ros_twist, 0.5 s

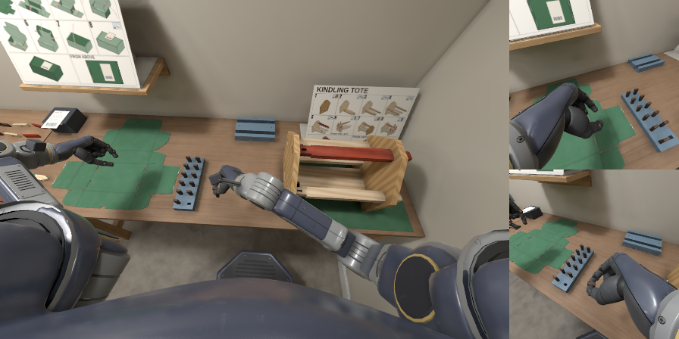R 334 144 1056, -18 57 -80, 98 18 -9, 0, tips 16 38 124, 17 56 125, 7 45 63, -10 43 56, -22 42 51. L 415 515 1071, 0 -50 -87, -100 0 0, 9, tips 15 -30 125, 15 -63 126, 6 -44 75, -10 -40 66, -22 -39 60. Base. Head 4 60. Camera 99 6 1604, 50 3 -87, 6 -100 0

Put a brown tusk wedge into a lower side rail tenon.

right_twist: {linear: {x: -0.006, y: -0.211, z: 0.105}, angular: {x: -0.06, y: 0.17, z: 0.23}}
right_gripper: {position: 0.000}
right_thumb: {thumb_x: 0.000, thumb_y: 0.000, thumb_z: 0.000}
right_index: {index_x: 0.000, index_y: 0.000, index_z: 0.000}
right_middle: {middle_x: 0.000, middle_y: 0.000, middle_z: 0.000}
right_ring: {ring_x: 0.000, ring_y: 0.000, ring_z: 0.000}
right_little: {little_x: 0.000, little_y: 0.000, little_z: 0.000}
left_twist: {linear: {x: 0.000, y: 0.001, z: 0.000}, angular: {x: 0.00, y: 0.00, z: 0.00}}
left_gripper: {position: 0.009}
left_thumb: {thumb_x: 0.000, thumb_y: 0.000, thumb_z: 0.000}
left_index: {index_x: 0.000, index_y: 0.000, index_z: 0.000}
left_middle: {middle_x: 0.000, middle_y: 0.000, middle_z: 0.000}
left_ring: {ring_x: 0.000, ring_y: 0.000, ring_z: 0.000}
left_little: {little_x: 0.000, little_y: 0.000, little_z: 0.000}
cmd_vel: {linear: {x: 0.000, y: 0.000}, angular: {z: 0.000}}
head: {pan: 0.00, tilt: 0.00}
